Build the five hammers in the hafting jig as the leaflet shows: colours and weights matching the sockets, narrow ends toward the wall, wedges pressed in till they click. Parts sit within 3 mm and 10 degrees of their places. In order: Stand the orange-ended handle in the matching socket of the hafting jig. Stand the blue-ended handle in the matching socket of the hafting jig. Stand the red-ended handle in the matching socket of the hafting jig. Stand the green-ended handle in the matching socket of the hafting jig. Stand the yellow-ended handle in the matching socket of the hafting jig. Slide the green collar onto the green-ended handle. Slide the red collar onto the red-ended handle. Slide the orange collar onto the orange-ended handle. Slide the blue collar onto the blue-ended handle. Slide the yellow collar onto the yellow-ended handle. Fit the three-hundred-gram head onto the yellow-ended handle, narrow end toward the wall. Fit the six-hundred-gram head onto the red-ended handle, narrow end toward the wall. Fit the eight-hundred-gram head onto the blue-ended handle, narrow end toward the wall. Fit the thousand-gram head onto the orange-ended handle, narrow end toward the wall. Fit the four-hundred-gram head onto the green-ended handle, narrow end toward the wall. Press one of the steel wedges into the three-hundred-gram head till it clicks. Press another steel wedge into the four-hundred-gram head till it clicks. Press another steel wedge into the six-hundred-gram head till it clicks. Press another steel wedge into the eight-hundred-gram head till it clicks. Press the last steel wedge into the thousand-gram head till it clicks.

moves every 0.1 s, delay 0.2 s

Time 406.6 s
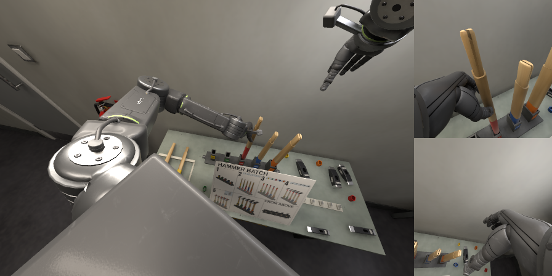C555 R582549334500600500563500577081t513490603i518589604m503590605r489590602l476588586e599513247 L555629344546588486474498403015t512480604i513443605m505462553r492464547l482464543e458569344 E539555

L497501499
L498503499
L499505499
L500506499
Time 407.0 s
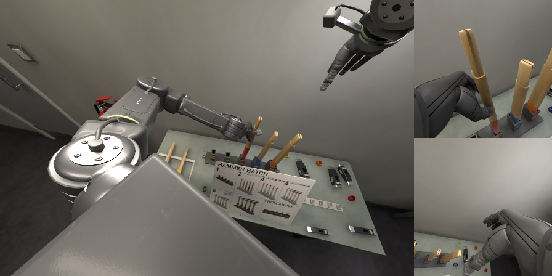C555 R582549334500600500563500577081t513490603i518589604m503590605r489590602l476588586e599513247 L555629344546588486474499403015t512480604i513443605m505462553r492464547l482464543e458569343 E539555

L500506499
L500506499
L500499499
L499498499
